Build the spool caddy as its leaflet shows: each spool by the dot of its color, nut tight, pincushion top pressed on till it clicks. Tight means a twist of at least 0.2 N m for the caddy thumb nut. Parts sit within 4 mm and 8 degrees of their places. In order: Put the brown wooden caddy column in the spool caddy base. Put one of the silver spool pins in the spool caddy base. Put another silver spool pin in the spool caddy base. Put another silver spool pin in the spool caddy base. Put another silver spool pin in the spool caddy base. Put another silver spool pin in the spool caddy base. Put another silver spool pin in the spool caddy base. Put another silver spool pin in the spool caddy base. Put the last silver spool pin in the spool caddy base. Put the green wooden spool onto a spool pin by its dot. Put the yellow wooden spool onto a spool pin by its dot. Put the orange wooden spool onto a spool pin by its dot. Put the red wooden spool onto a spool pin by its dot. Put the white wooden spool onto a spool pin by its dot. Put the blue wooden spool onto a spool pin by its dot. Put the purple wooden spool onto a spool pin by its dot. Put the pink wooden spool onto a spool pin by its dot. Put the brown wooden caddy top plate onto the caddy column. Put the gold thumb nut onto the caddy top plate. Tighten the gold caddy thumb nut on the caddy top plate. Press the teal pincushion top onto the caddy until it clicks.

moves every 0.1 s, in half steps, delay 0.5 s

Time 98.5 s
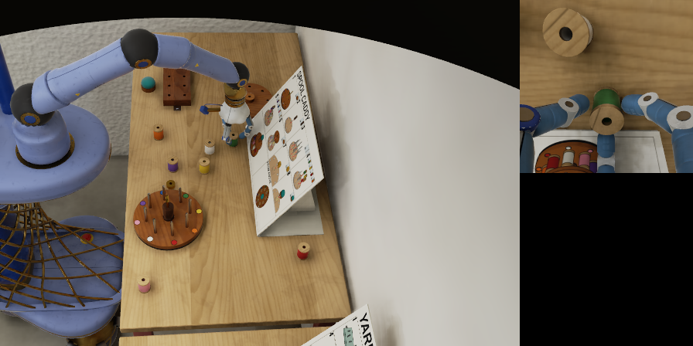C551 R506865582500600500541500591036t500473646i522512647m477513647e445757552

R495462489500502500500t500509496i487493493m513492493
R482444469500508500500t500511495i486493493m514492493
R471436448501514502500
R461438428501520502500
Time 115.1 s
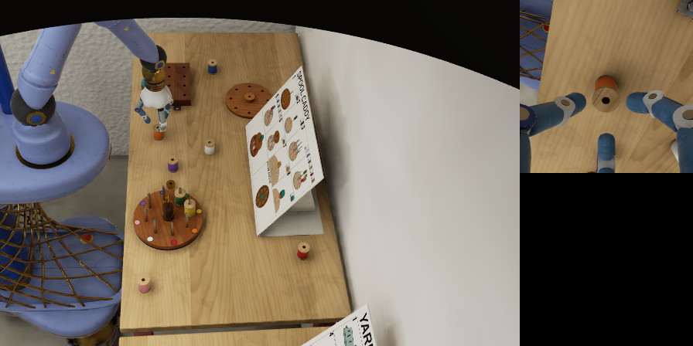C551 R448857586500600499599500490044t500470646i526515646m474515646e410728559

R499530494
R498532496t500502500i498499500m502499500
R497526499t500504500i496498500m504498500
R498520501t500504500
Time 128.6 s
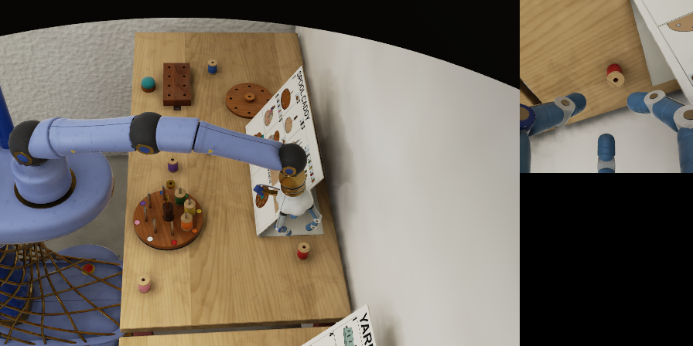C551 R548835480517599497570490570045t500470646i527516647m473515647e457770494

R509554500491468496500
R505546502494480496500
R501536502496490497500
R500520500
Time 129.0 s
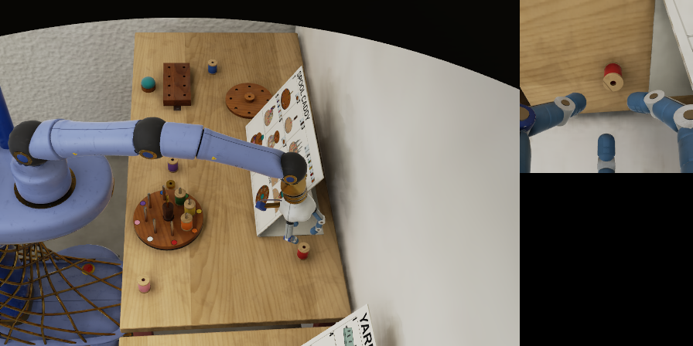C551 R552844481521598496549493587045t500470646i527516647m473515647e458773494

hold
hold
hold
hold
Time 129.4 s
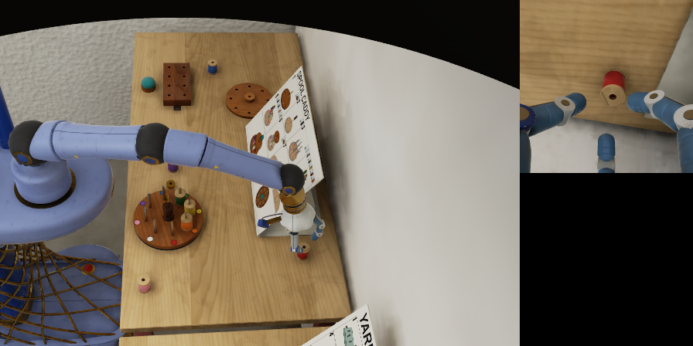C551 R554855481524597496528497596045t500470646i527516647m473515647e460777493

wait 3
R506510504
R513522507
R510530506
R505532504t500502500i498499500m502499500
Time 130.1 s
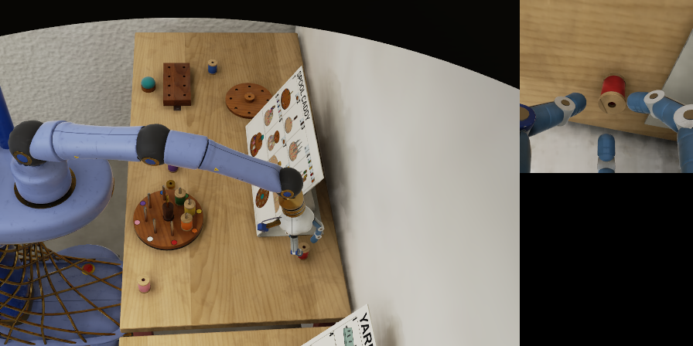C551 R554857481525597495526498596045t500470646i527516647m473515647e460778493

R501528502t500504500i496497500m504498500
R501520502
R500510500t500504500i496497500m504498500
Rt500504500i496498500m504498500
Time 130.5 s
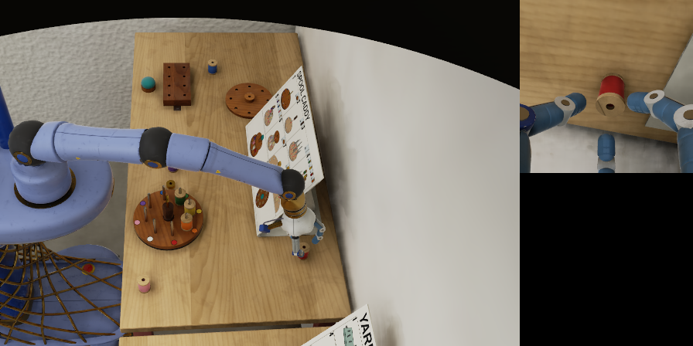C551 R555859481525597495527498596045t500470646i527516647m473515647e461781493

Ri496498500m504497500
R500500500t500504500i496498500m504497500
Rt500504501i496498500m504497500
R499498498t500499501i499500500m501500500
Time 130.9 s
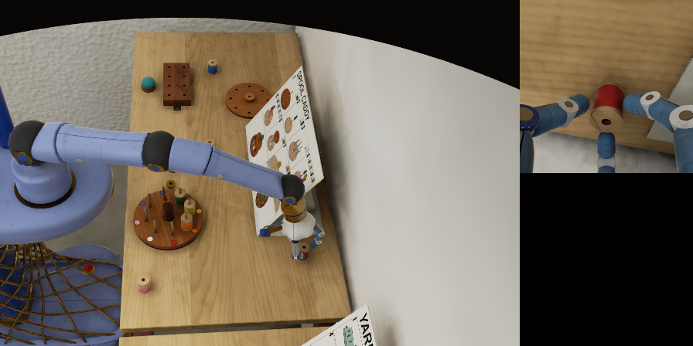C551 R556866482525597495526498596037t500474646i523513647m476514647e462785494

R494484496t500503498i494497497m506497497
R486470494500498500500t500507496i489494494m512494494
R462460483501492502500t500511495i486492493m514492493
R437458474501484502500
